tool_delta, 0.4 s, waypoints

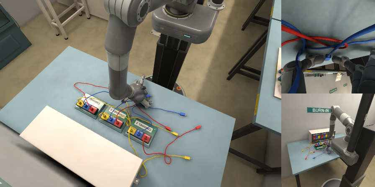R 55 831 444, 55 78 29, -35 -9 93, 21, tips 0 -24 157, 30 126 156, 0 21 160, -30 124 157. Base. Camera 839, 1 87 49, 100 -1 0

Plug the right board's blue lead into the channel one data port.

R502501502500500500488t500505501i500499501m500494500r500499501 B500500500
